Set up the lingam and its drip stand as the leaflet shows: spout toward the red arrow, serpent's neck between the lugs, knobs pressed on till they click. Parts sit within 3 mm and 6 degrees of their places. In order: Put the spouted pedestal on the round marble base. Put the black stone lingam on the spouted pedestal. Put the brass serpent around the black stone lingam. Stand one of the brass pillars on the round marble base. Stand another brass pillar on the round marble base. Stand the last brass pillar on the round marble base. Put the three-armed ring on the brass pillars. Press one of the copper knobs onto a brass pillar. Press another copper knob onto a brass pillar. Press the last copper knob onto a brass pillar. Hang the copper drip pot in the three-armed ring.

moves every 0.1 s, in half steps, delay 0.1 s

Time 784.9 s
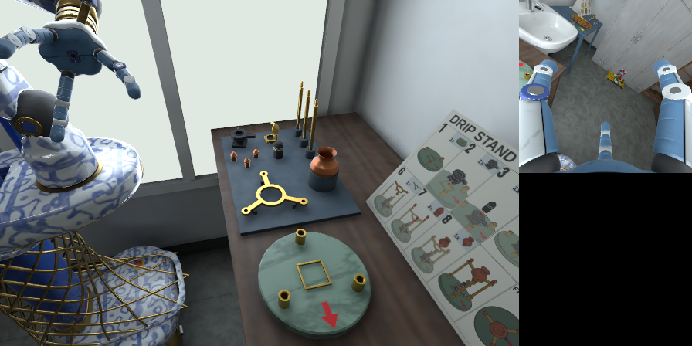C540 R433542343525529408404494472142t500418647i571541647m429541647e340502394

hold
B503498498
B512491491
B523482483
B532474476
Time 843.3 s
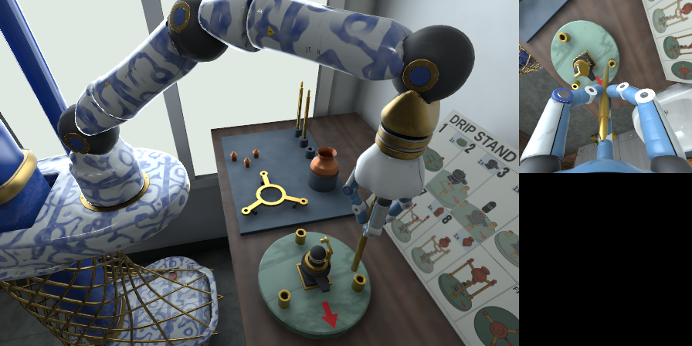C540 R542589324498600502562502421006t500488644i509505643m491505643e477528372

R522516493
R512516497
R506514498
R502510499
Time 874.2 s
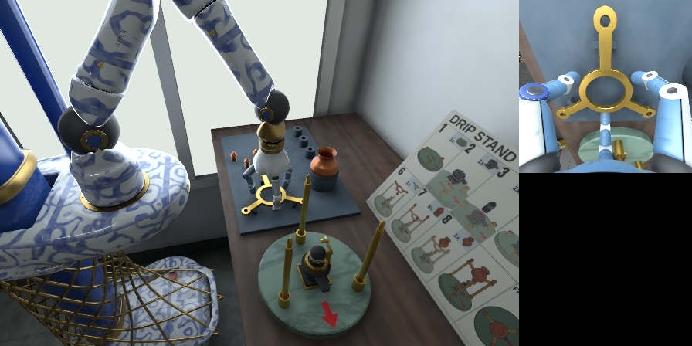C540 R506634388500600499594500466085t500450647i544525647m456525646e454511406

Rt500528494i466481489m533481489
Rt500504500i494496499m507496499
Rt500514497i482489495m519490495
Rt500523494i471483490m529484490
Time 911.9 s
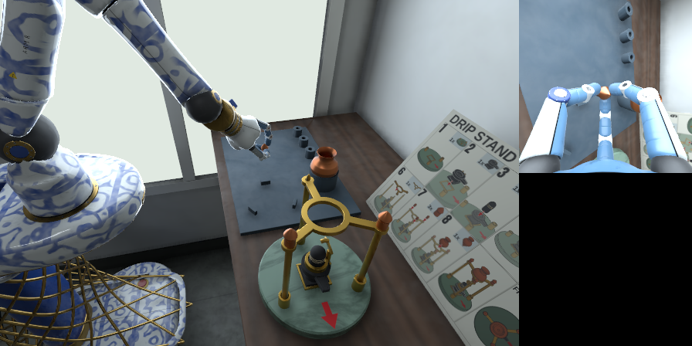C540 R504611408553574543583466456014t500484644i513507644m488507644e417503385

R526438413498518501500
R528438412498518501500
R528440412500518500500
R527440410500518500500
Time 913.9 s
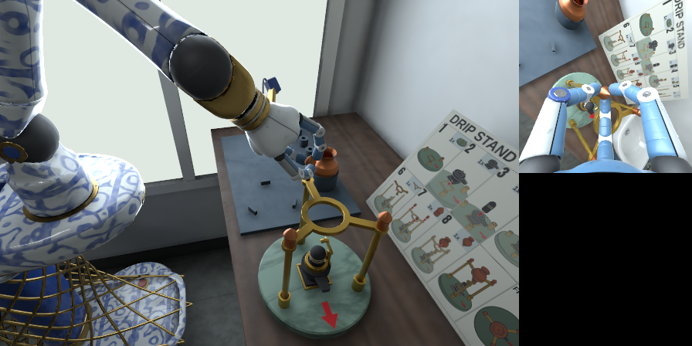C540 R520578351564574520562467429014t500484644i513507644m488507644e414502375

hold
R500500500
hold
Ri481491488m519490488
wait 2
R500504500501500502500
R497508499
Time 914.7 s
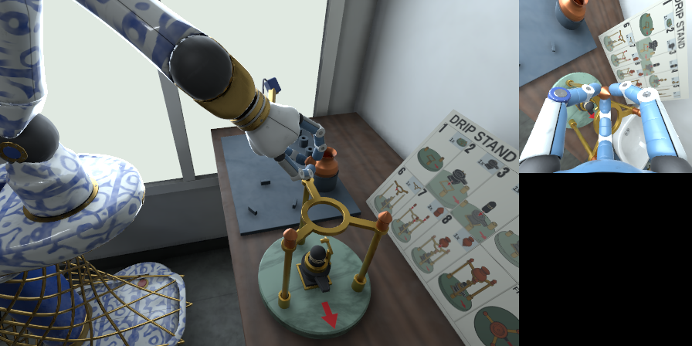C540 R520579351564574520562467429014t500484644i513507644m488507644e415502375

R499508498501500502500
R500508500
R500512500
R500518500
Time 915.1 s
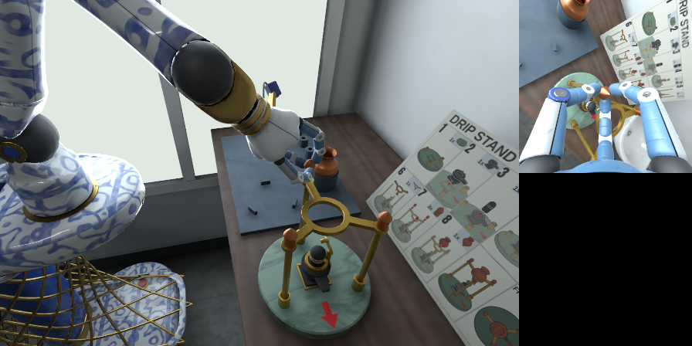C540 R520581351563575521562468429014t500484644i513507644m488507644e416502375

R499522498
R500524500
R500522500
R498524501
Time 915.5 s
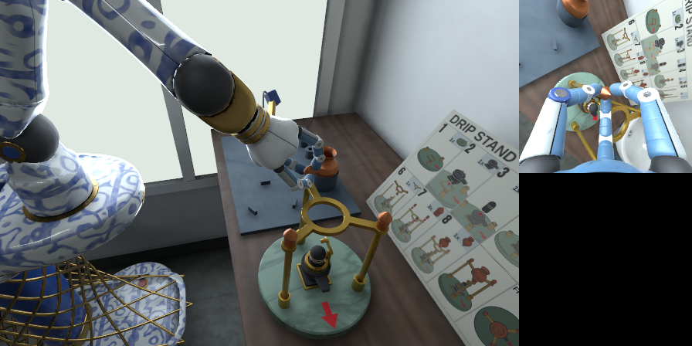C540 R520584351563575521562468428014t500485644i513508644m488508643e417503374

R501524502t500512493i479488487
hold
hold
R503508501
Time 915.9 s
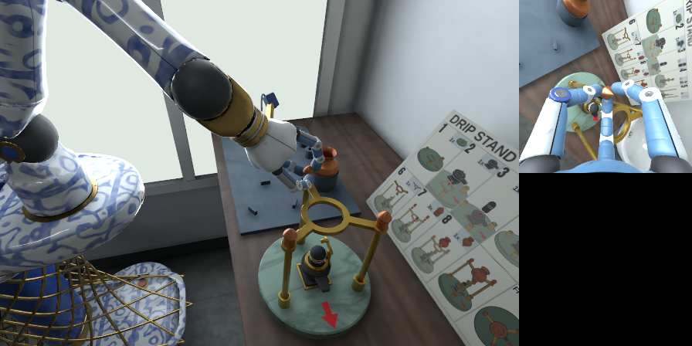C540 R520585351564574521562467428014t500487643i516509644m491509642e417503374

R503500501t500508496i483490491m512490493
R503500501t500503499i494497498m504497498
Rt500501500i500501500m500501500
Rt500500499i501501500
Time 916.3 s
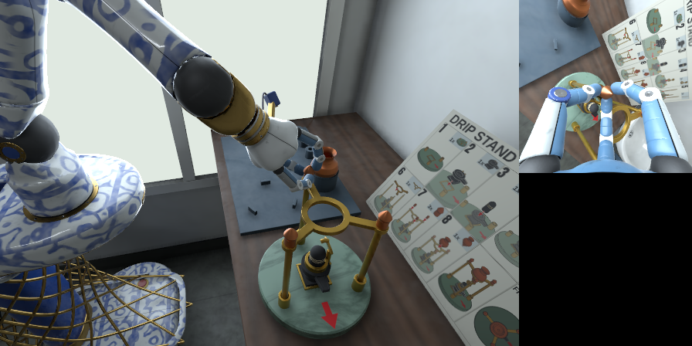C540 R520585351563575521562468428015t500485644i516509645m490508643e417503374

Rt500499499i501501499m499501499
R500500500t500498499i501501499
Rm499501500
Rt500499500
R500498500t500498500i502501500m497501500
R493486497t500494502i504502501m492503502
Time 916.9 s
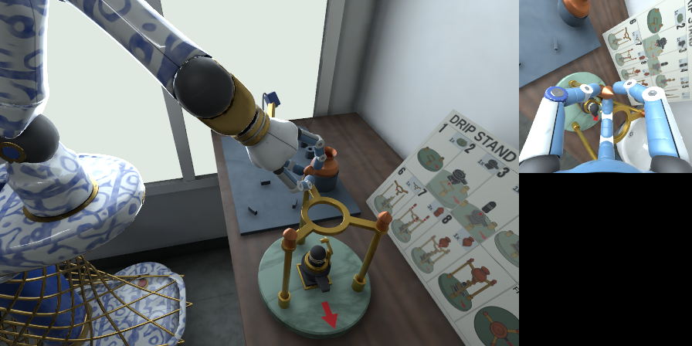C540 R520585351563575521562468429020t500483643i518511644m488510643e417503374

R484472498t500492503i505502502m491503503
R468462514500496500500t500487503i509504502m487505503
R462462537498494501500t500484502i512507501m485507502
R464480565498492501500t500482501i515509500m483509501
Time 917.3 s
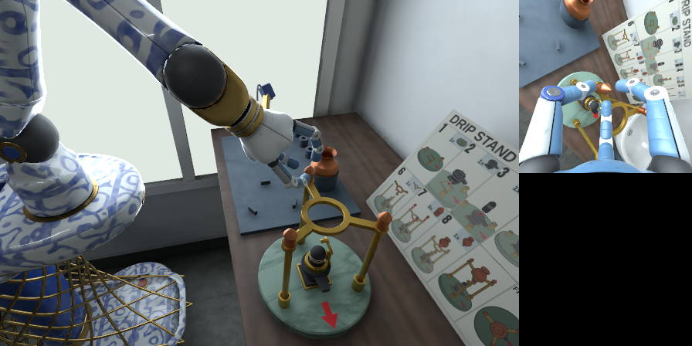C540 R516580352563575522563468429036t500474645i523513646m479514645e412501375

R472504588499490503500t500481501i516509500m482509501
R486522598499490503500t500482500i517509500m482509500
R501532598501490502500t500483500i515509500m484509500
R518542592501490502500
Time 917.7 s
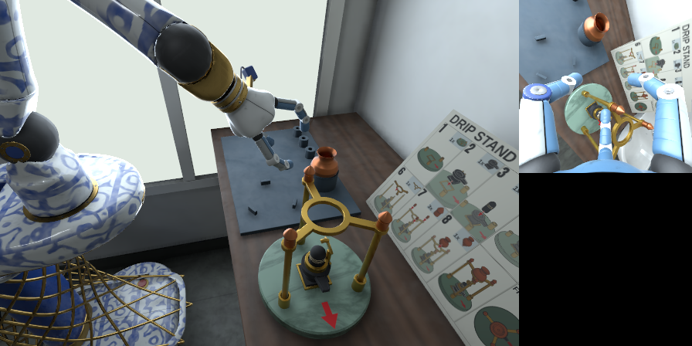C540 R511579368561576524567468433081t500451647i542524647m459524647e404498377

R537548581499488503500
R553554573498488501500e571528534
R564556563500488500500
R568558555500490500500i501500500
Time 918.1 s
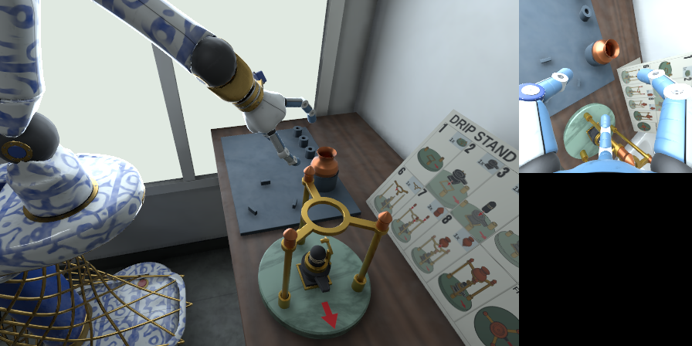C540 R518589386557577529573468439103t500440647i551530646m449530647e413501382

R567560549500490500500
R557556542502492499500
R546550532502494499500
R533540521
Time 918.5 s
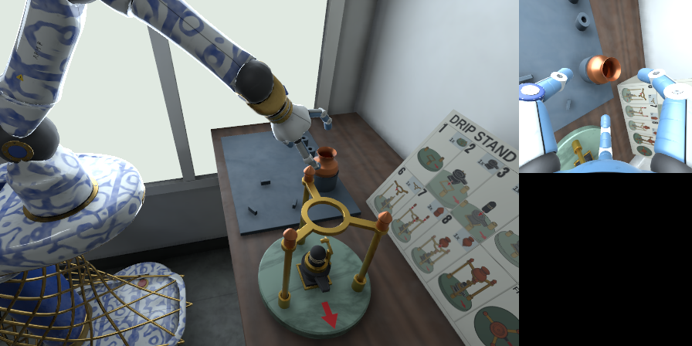C540 R531602397554577533577469445104t500440647i552530647m448530647e429511387

R522528512
R511516505
R504508502
R503504501
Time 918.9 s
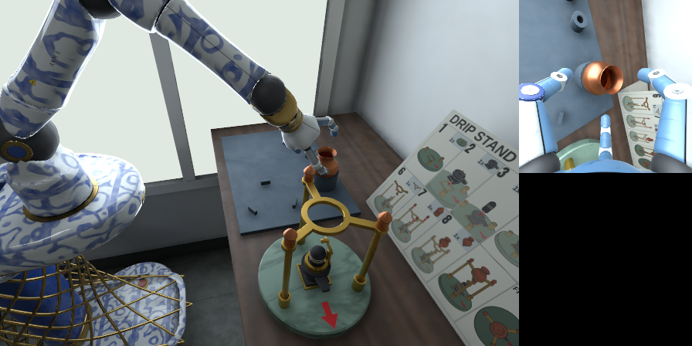C540 R537608400554577534578469446104t500440647i552530647m448530647e435516388

hold
hold
R500500500
hold
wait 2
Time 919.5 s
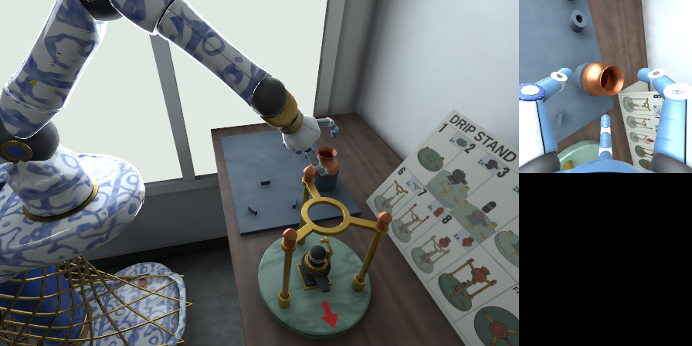C540 R537609400554577534578469446104t500440647i552530647m448530647e436516388

R508512504499498498500t500501500i499499500m501499500
R514526510t500505500i494496500m506496500
R522540514t500503500i498499500m502499500
R524546515t500502500i497499500m503498500
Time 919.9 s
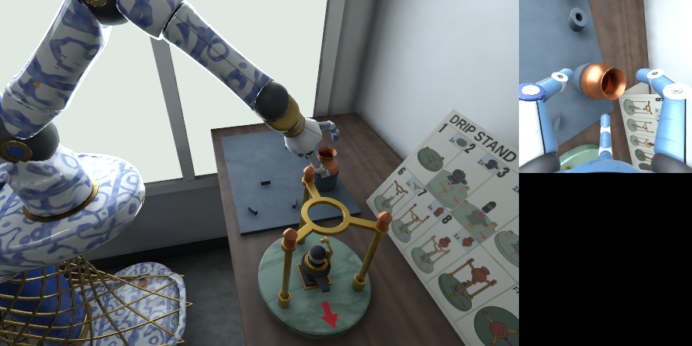C540 R539612401554577534578468446097t500443647i549528647m451528647e438518388

R521542513t500506500i492496500m508495500
R515528512t500502500i498499500m502499500
R508514504i497498500m503498500
R503504501t500499500i502501500m498501500
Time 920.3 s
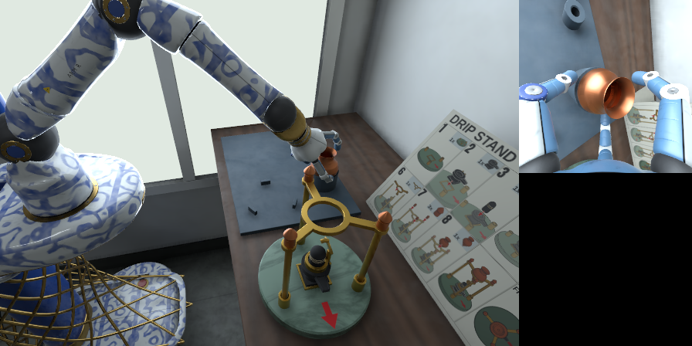C540 R543620404554577534578468447088t500447647i544526647m456526647e443524389

Rm498501500
Rt500502500i498499500m503499500
Rt500507500i492495500m508495500
Rt500512500i490494500m510494500
Rt500512500i496497500m504497500
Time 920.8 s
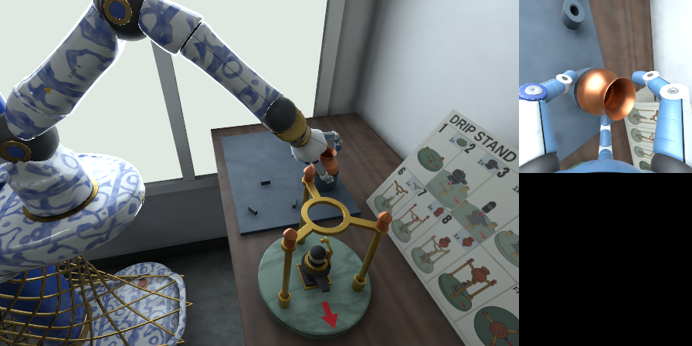C540 R543620404555577534578468446081t500450647i541524647m459524647e444525389

Rt500499500i496498500m498501500
Rt500502499i495498499m505496499
Rt500507499i489494498m514491498
Rt500515497i484491496m520488495
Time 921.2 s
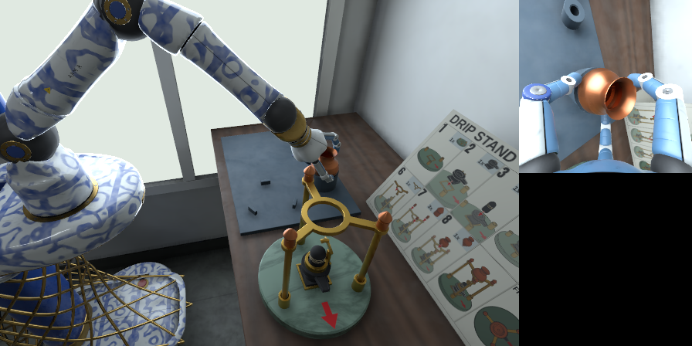C540 R543620404555577534578468446076t500453647i537522647m459524647e444525389

Rm519488495
Rt500514497i491495498
Ri494497499m517486496
hold
Rt500513498m516485496
R501496502
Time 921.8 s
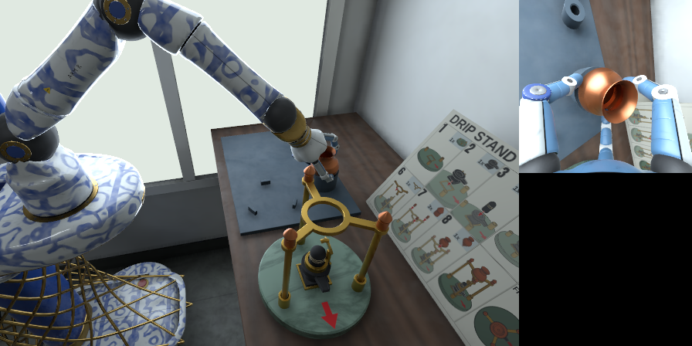C540 R543620404554577533578468446067t500455646i530517645m462524646e444525389

R501482502
R501460502i494497499m516484495
R500434500m517483495
R500412500500502500500
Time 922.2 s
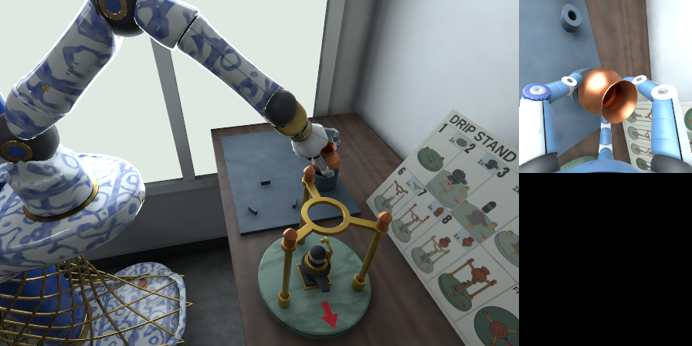C540 R543615404555577534578468446067t500455646i530517645m461523647e442523390

R501396497498506501500e461468524
R499388496498508501500i495498499m515484495e459470525
R496386491499510503500
R495388482499510503500
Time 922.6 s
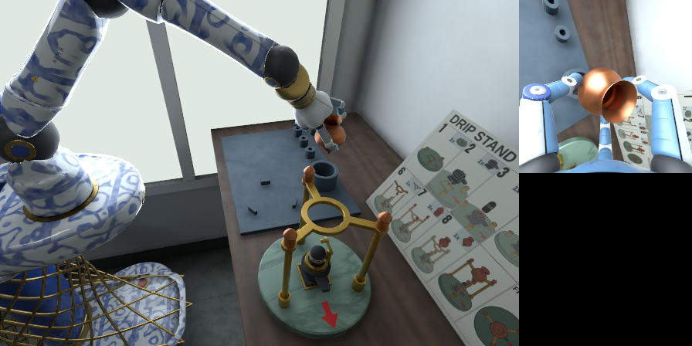C540 R543591403555578530576469442067t500454646i529517645m461522647e432515394

R493390468497510502500
R491398453497512502500
R483422432498512504500t499514498i497498500
R479446411499512503500
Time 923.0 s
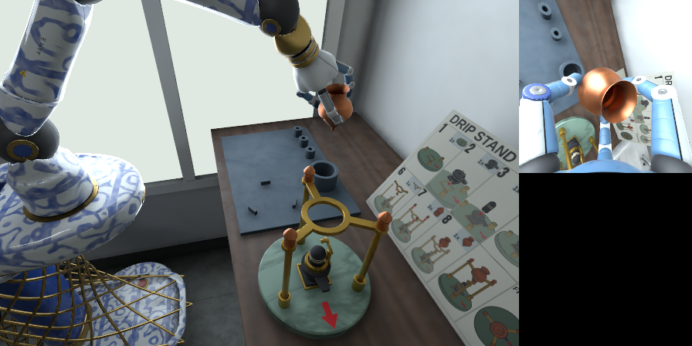C540 R541572395556579525572469438067t500454646i529518645m461522647e427511393

R477470397498512501500
R476488391497512502500t499515497i497499499m516483494
R474498390498512504500
R473500388498514504500t499514497m515484495
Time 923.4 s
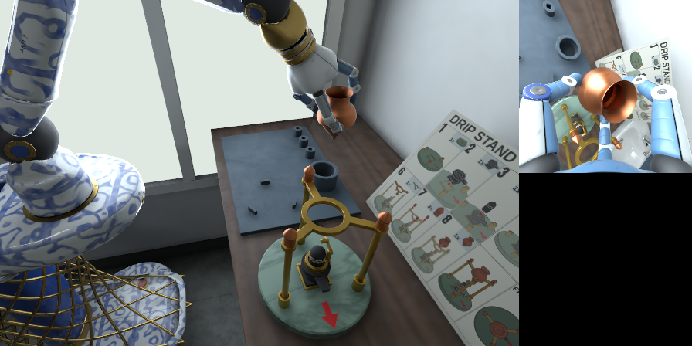C540 R535567374557580519567469432067t500455646i530518646m461521646e423507387

R472500389498514504500e499496477
R473500391498512504500e504500478
R476500391497510502500
R476502391498510501500
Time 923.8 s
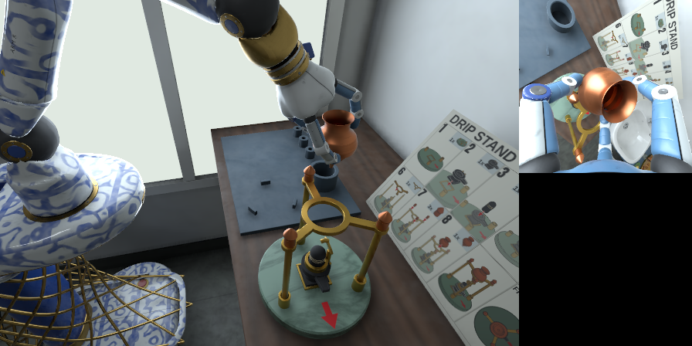C540 R529567351556582514561470427067t500455646i530518645m461521646e423506381

R476510403498510501500
R480520420498510504500
R487526448
R494526473
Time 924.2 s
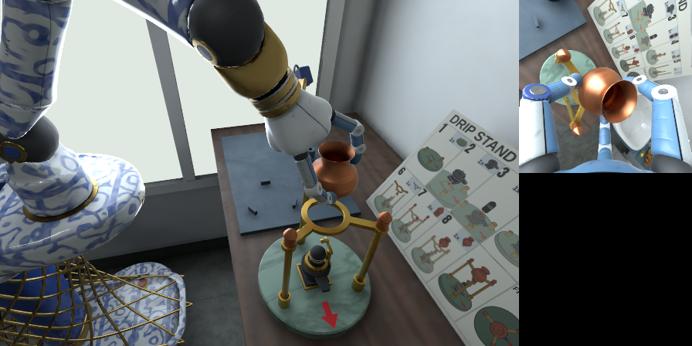C540 R525570332556583509556470423067t500455646i530518645m461521646e425507375

R498518489499502498500
R498510497
R498504501
R500502500
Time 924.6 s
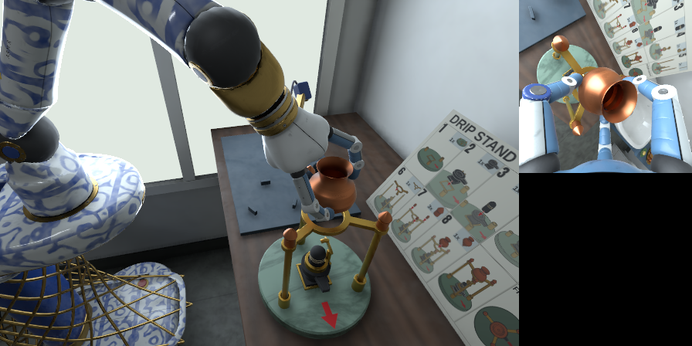C540 R524574329556582508556470423067t500455646i530518645m461521646e426508374

hold
R500500500
hold
Rt499514497i498498500
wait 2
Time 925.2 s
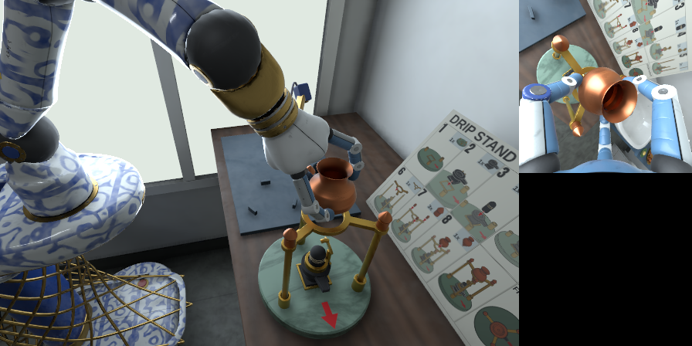C540 R524574330556582508556470423067t500455646i530518645m461521646e426508374

R497510499499500503500
R497522499499500506500t499514498m516484495
R500528500498500504500
R500528500
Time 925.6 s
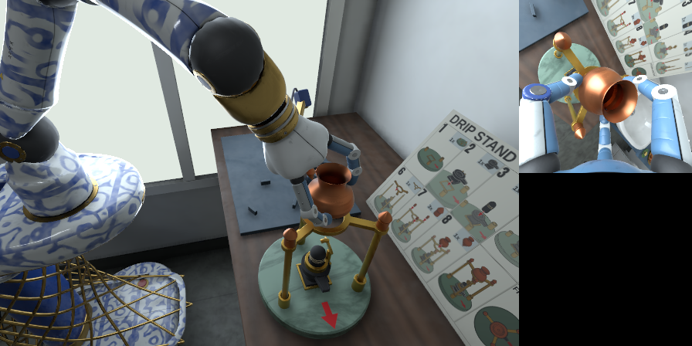C540 R524578329554584507556470423068t500455646i531518646m461521646e427509374

R498524501
R499520498
R499514498
R500510500
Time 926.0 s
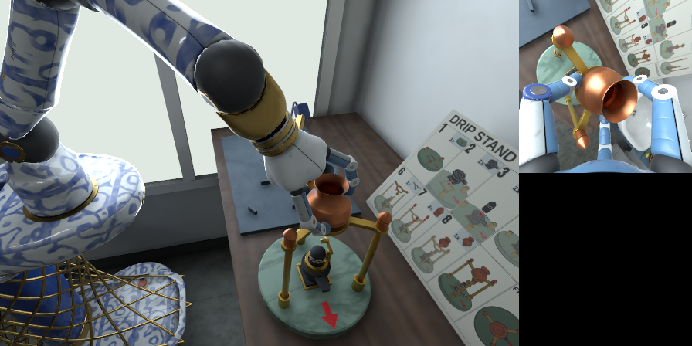C540 R524582329554584507556470423068t500455646i531518646m461521646e428509374

R498506501
hold
hold
hold
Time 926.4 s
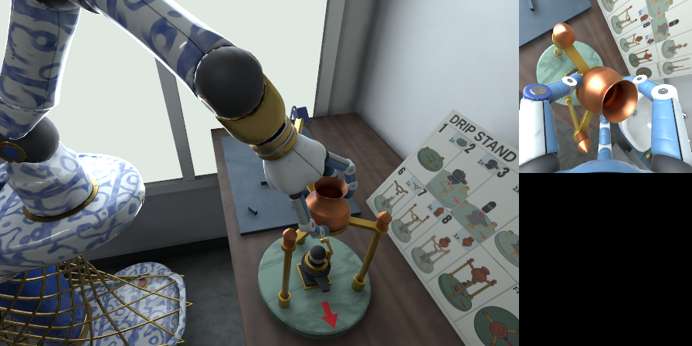C540 R524584329554584507556470423067t500455646i531518646m461521646e428509374

hold
R500500500t500507499i498499500m508492498
Rt500499500i499500500m501500500
Ri501500500m499500500
Rt500499500i502501500m499501500
Rt500498500i502501500m499501500
Rt500497500i503501500m498501500
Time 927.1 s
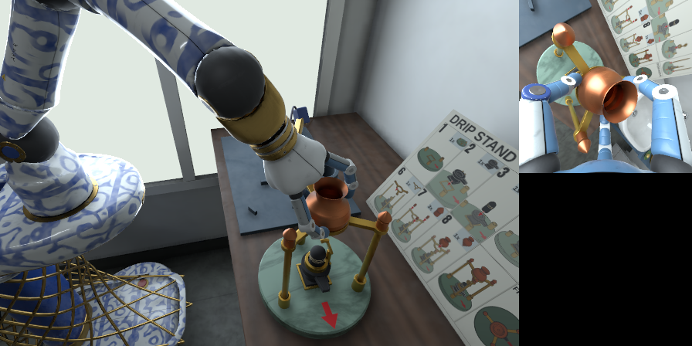C540 R524584329554584507556470423071t500453646i532518646m459522647e428509374

Rt500491500i512507500m493504500
Rt500491500i514508500m493505500
Rt500495500m495504500
Ri506504500
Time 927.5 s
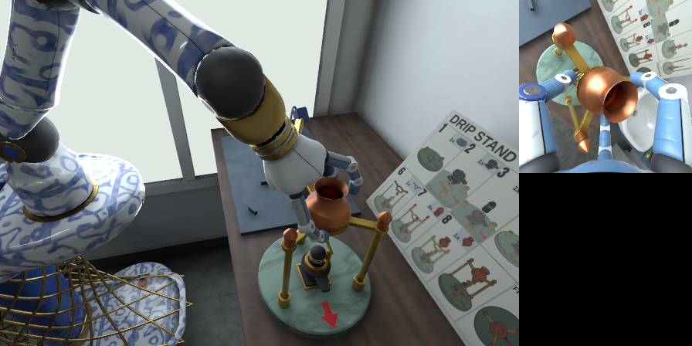C540 R524584329554584507556470423091t500444647i544525646m453526647e428509374

Rt500501500
hold
R497490499t500498500i503502500m498502500
R489476498
R479454497t500495500i505503500m496503500
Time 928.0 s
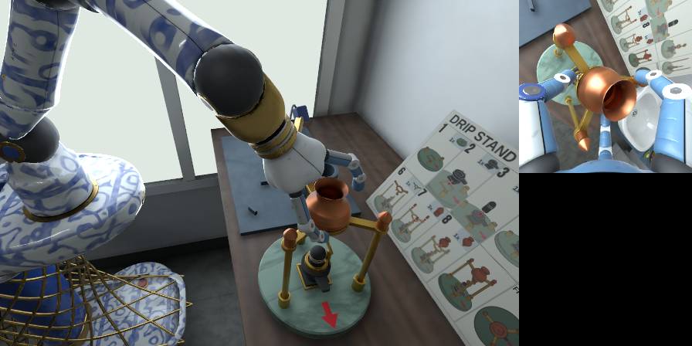C540 R523582329554584507556470423097t500444647i548528646m451528647e428509374

R471434496t500491500i508505500m492504500
R465416494t500487500i512507500m488507500
R462406494t500483500i514508500m485508500e460478505
R462406494t500483500i515508500m485508500
